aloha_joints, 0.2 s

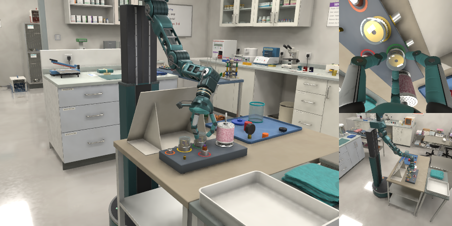R joints 6 40 48 -37 -69 -113, 609 -119 96, -1 -1 -100, -41 91 0, 50, tips 0 -31 152, 30 17 152, -29 17 152. Torso joints 830. Base. Camera 1516 -916 508, -79 56 -26, 57 82 1
[0.105, 0.690, 0.838, -0.641, -1.213, -1.968, 0.34, 0.000, -0.031, 0.152, 0.030, 0.017, 0.152, -0.029, 0.017, 0.152, 0.830, 0.000, 0.000, 0.000]

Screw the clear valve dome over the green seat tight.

[0.148, 0.592, 1.021, -0.430, -1.044, -2.445, 0.37, 0.000, -0.031, 0.152, 0.029, 0.017, 0.152, -0.029, 0.016, 0.152, 0.830, 0.000, 0.000, 0.000]
